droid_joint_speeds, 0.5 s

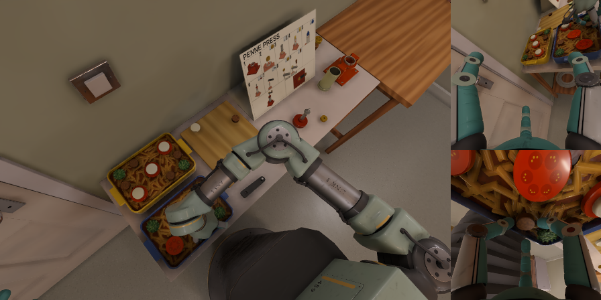R joints 92 -4 -106 93 -109 102 -45, 363 62 62, -19 -20 -96, 32 -94 14, 45, tips 0 -31 147, 26 15 147, -26 15 146. L joints 1 108 -32 92 -3 65 133, 442 462 247, 57 -74 -34, -81 -58 -9, 142, tips 0 82 147, 71 -41 147, -71 -41 147. Torso joints 320. Base. Camera 331 96 840, 26 -28 -92, -61 -79 7

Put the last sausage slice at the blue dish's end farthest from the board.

[0.17, 0.28, -0.02, 0.15, -0.03, -0.02, -0.14, 0.65, 0.000, -0.003, 0.000, 0.006, 0.002, 0.000, -0.007, 0.002, 0.002, 0.00, 0.00, 0.00, 0.00, 0.00, 0.00, 0.00, 0.00, 0.000, 0.000, 0.000, 0.000, 0.000, 0.000, 0.000, 0.000, 0.000, 0.000, 0.000, 0.000, 0.000]
